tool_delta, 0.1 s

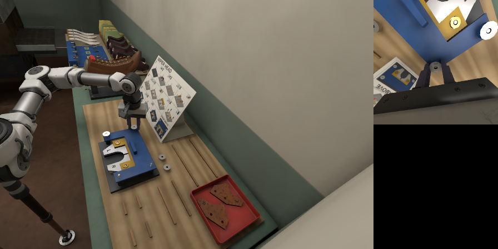R -162 562 598, 0 100 0, -100 0 -7, 27. Base. Camera 649, 10 65 76, 99 -15 0

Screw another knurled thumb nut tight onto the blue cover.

R501500500500500564473 B500500500
